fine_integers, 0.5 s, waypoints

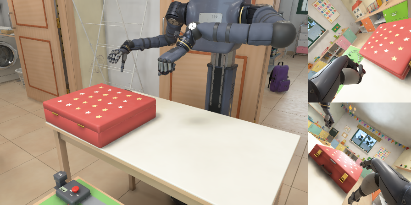R 323 -450 171, 60 22 -77, 72 26 64, 96, tips 15 -12 123, 21 105 124, 4 106 126, -13 107 122, -28 105 102. L 523 10 229, 10 -3 -99, -90 43 -10, 0, tips 34 -64 102, 20 -42 64, 6 -40 64, -10 -38 59, -22 -37 55. Base. Camera 1341 560 533, -74 -55 -38, -60 80 0
32348,-44980,17078,15093,21583,7894,9600,1474,-1197,12303,2110,10536,12433,406,10576,12569,-1261,10692,12151,-2828,10451,10215,52274,999,22862,-16356,26027,-1258,0,3420,-6422,10219,2031,-4199,6379,558,-4033,6415,-968,-3764,5851,-2200,-3714,5450,0,0,0

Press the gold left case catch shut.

32350,-44975,17056,15094,21582,7884,9600,1477,-1212,12337,2097,10518,12461,410,10595,12567,-1256,10710,12146,-2775,10476,10223,48984,8321,23689,-17484,25428,-941,0,3418,-6498,10159,2037,-4160,6303,544,-3947,6433,-976,-3796,5904,-2159,-3677,5509,-4,-1,-2
